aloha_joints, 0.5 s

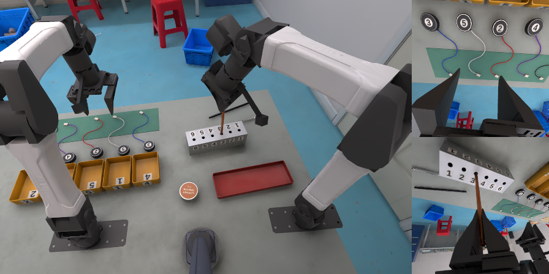R joints 37 2 91 61 86 -7, 335 -87 177, 31 32 -90, -70 71 1, 7. L joints 1 23 75 80 90 -2, 400 296 126, 4 0 -100, 6 100 0, 75. Camera -88 -6 635, 58 -5 -81, -8 -100 0
[0.017, 0.402, 1.313, 1.389, 1.572, -0.040, 1.00, 0.641, 0.042, 1.582, 1.060, 1.505, -0.119, 0.09]

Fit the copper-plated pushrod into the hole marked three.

[0.017, 0.402, 1.313, 1.389, 1.572, -0.040, 1.00, 0.643, 0.017, 1.707, 0.951, 1.508, -0.118, 0.00]
